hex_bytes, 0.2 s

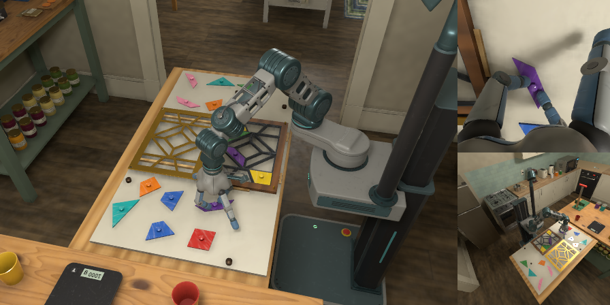R -48 1010 806, 0 100 0, -84 0 -55, 25, tips 0 -22 157, 124 0 138, 0 22 157, -124 0 139. Base. Camera 1894, 0 70 72, 100 0 0

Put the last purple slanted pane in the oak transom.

8067FC801800800800D848008008008008008008007E8803800800800800800800
